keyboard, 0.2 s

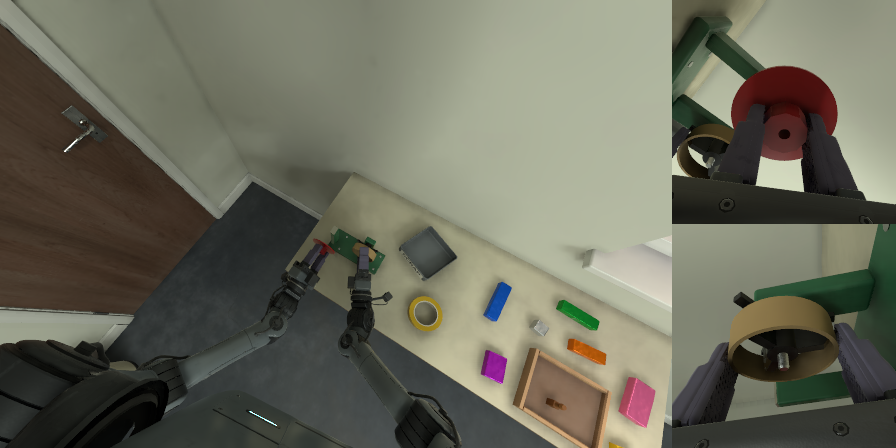R 91 838 226, 7 0 100, 0 100 0, 80. L -50 827 236, 54 0 84, -45 -85 28, 33. Base. Camera 932, 0 93 37, 100 0 0

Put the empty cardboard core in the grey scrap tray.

R> a8 r3 s20 j1 x6 L> a1 x11
